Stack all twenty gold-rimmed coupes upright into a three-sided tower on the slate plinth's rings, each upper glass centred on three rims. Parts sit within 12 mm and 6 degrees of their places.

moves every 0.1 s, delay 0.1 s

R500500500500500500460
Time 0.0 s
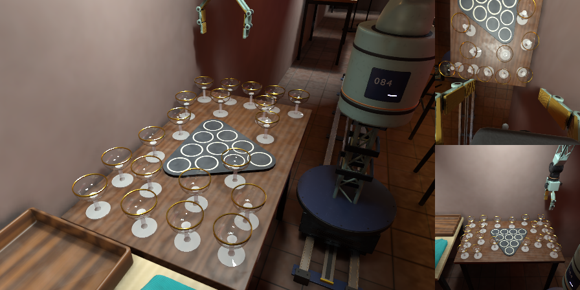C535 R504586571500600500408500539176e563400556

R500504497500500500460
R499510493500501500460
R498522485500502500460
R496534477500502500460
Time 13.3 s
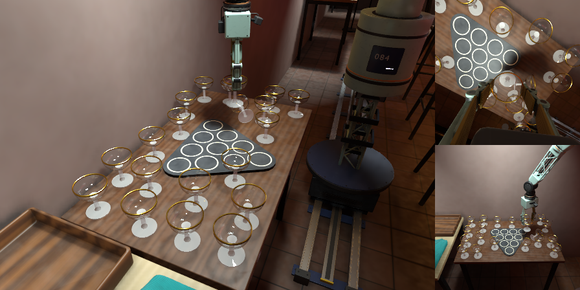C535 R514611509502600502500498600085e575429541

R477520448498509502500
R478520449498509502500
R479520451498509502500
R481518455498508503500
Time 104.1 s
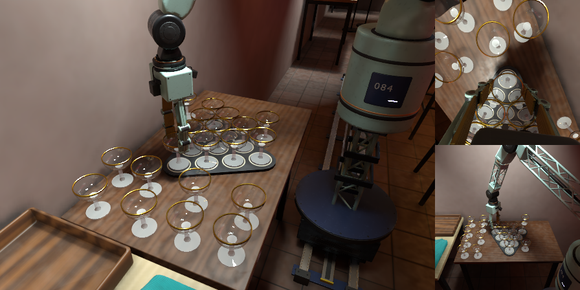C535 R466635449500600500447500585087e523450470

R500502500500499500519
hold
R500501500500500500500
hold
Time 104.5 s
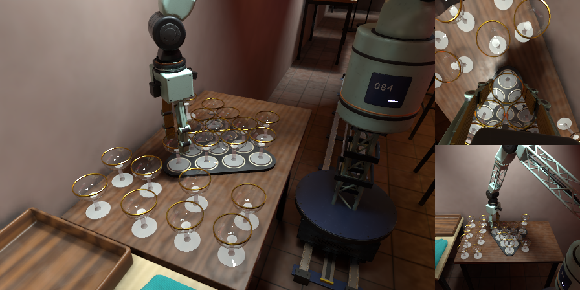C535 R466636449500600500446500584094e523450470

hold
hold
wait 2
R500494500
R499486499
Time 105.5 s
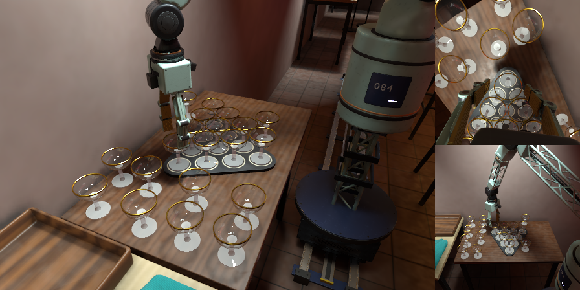C535 R465627447499600500449500586106e527444470

R474485462501510499500
R472495459500511500500
R474505460500510500500
R476512465499509501500
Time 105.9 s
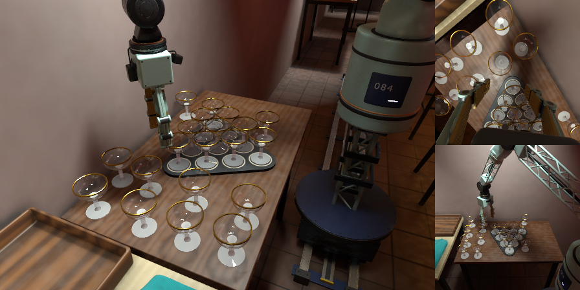C535 R457619435500600501458500591106e528447463

R482518473499507501500
R488520483499505501500
R494518492
R497513497
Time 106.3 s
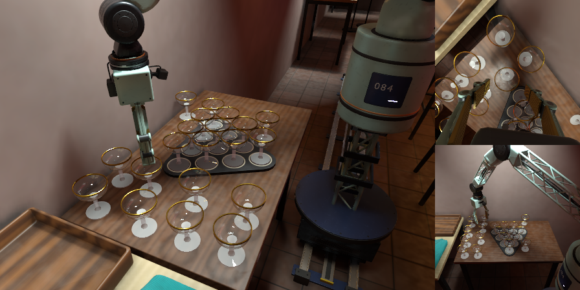C535 R448624421501600501470499595106e524459456

R500506500
hold
hold
hold
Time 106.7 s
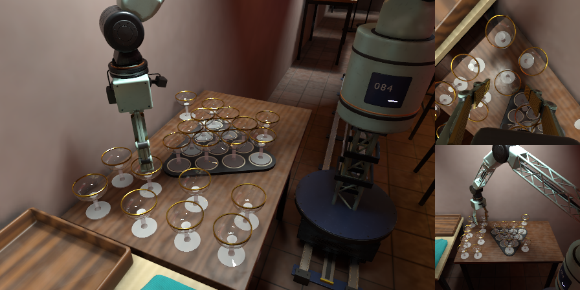C535 R447628420501600501471500596106e523461456

R500501500
hold
R500501500
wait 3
R500508501
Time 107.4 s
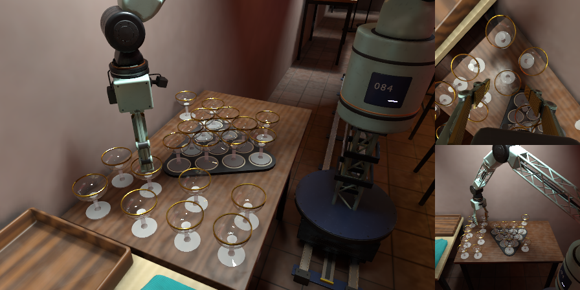C535 R447628420500600500470500596106e523461456

R500516501
R500524500
R499523500
R500518500
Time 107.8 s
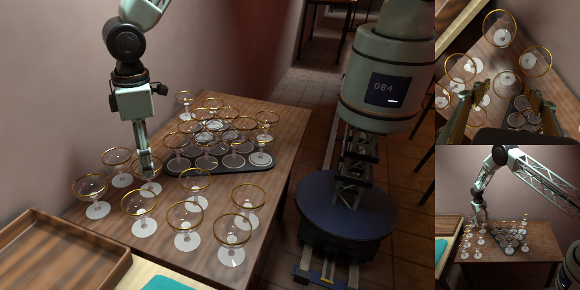C535 R447635420501600500470500596106e522465455

R500511500
R500504500
hold
hold
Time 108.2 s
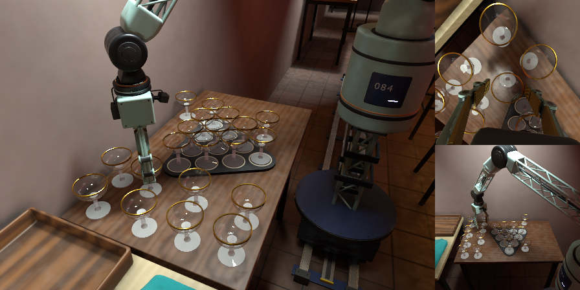C535 R447639420500600500470500596106e520469455

R500499500500500501460
R500500500500500501460
R500500500500500500460
R500500500500500500460
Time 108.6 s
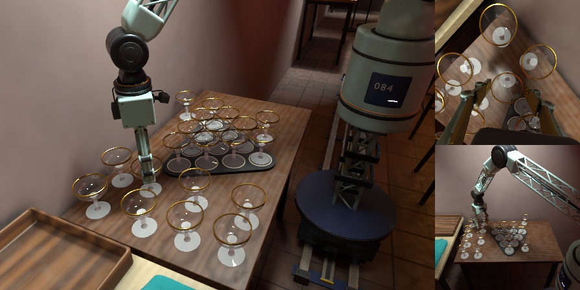C535 R447639420500600500470500596100e520468455

R500500500500500500460
R500500500500500500490
R500499500500500500490
R500495500500500500490
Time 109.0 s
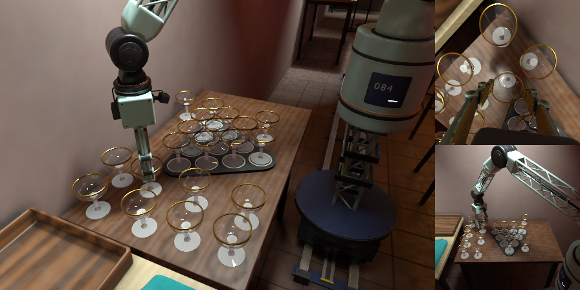C535 R447639420500600500470500596086e520468454

R500488500
R500476500
R500464500
R502453502
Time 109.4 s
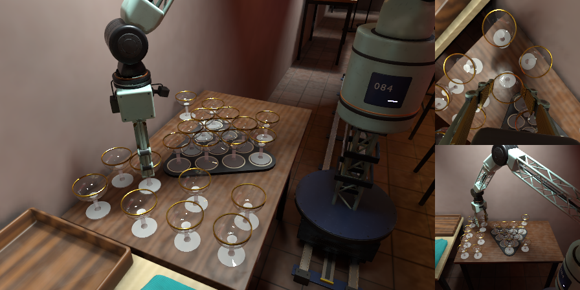C535 R447633420499600500470500596086e522465455

R504448506500501499500
R511448515500502499500
R517453525500503498500
R523462534501505498500
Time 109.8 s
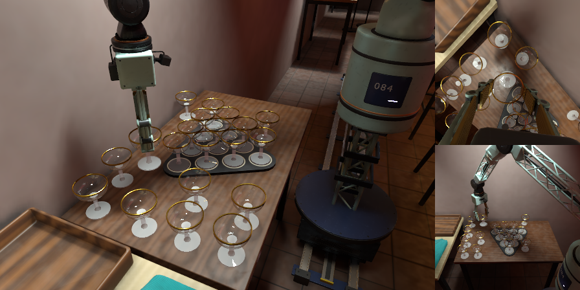C535 R450612424498600499472500596086e528449459

R526470539501506498500
R529479543501506498500
R531484545501505498500
R532490547501506497500
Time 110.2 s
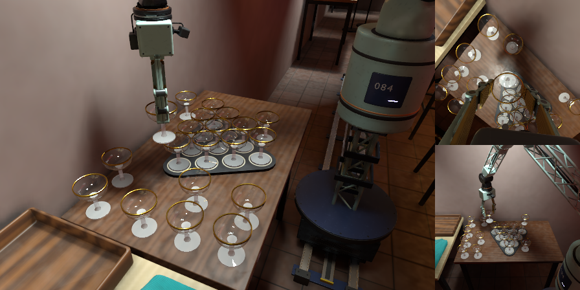C535 R461601441498600499480501598086e536431470

R533494547502506497500
R532497548502506498500
R532499547502506498500
R531501545501506498500
